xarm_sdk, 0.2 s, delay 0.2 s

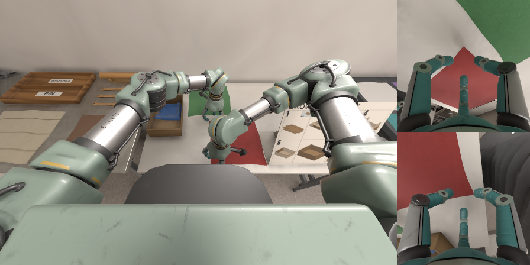R 325 -81 853, 2 -2 -100, -71 70 -2, 46, tips 0 -31 147, 26 15 147, -27 16 147. L 556 -80 854, -1 -1 -100, 97 -26 -1, 46, tips 0 31 147, 27 -16 147, -27 -15 147. Base. Head 0 57. Camera 97 -1 1421, 54 0 -84, 0 -100 0
right.set_servo_cartesian([325.2, -81.3, 853.4, -178.7, 0.1, -134.8])
right.set_gripper_position(273)
right.move_thumb(0.0, -31.0, 146.5)
right.move_index(26.5, 15.3, 146.7)
right.move_middle(-26.8, 15.5, 146.7)
left.set_servo_cartesian([556.4, -80.1, 854.4, -179.6, 0.9, 75.0])
left.set_gripper_position(274)
left.move_thumb(0.0, 30.9, 146.5)
left.move_index(26.9, -15.5, 146.6)
left.move_middle(-26.7, -15.2, 146.8)
base.move(0.0, 0.0, 0.0)
head.move(-0.1, 56.9)

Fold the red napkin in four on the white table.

right.set_servo_cartesian([325.2, -80.8, 827.8, -178.8, 0.0, -135.3])
right.move_thumb(0.0, -31.1, 146.5)
right.move_index(26.2, 15.5, 146.7)
right.move_middle(-26.9, 15.5, 146.6)
left.set_servo_cartesian([555.0, -81.7, 828.2, -179.6, 0.9, 75.0])
left.move_thumb(0.0, 31.0, 146.5)
left.move_index(27.0, -15.6, 146.5)
left.move_middle(-26.3, -15.0, 146.7)
base.move(0.0, -0.1, 0.0)
